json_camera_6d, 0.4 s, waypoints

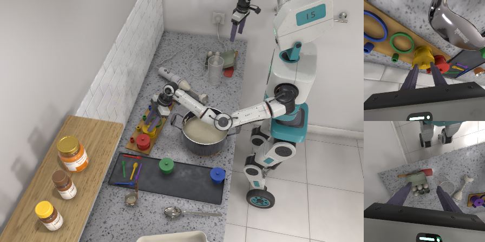R 317 -500 1863, -6 60 80, -58 63 -52, 85. L -177 26 1700, -48 71 52, 41 70 -58, 40. Base. Camera 2320, -1 -63 -77
{"right": {"position": [0.317, -0.500, 1.863], "rotation": [0.814, 0.490, -0.313, -0.578, 0.631, -0.517], "gripper": 0.085}, "left": {"position": [-0.177, 0.026, 1.700], "rotation": [0.775, 0.063, 0.628, 0.414, 0.700, -0.581], "gripper": 0.040}, "base": [0.000, 0.000, 0.000]}

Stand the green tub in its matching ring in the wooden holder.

{"right": {"position": [0.316, -0.500, 1.863], "rotation": [0.814, 0.490, -0.312, -0.578, 0.633, -0.515], "gripper": 0.085}, "left": {"position": [-0.176, 0.020, 1.689], "rotation": [0.776, 0.063, 0.628, 0.413, 0.702, -0.581], "gripper": 0.040}, "base": [0.000, 0.000, 0.000]}
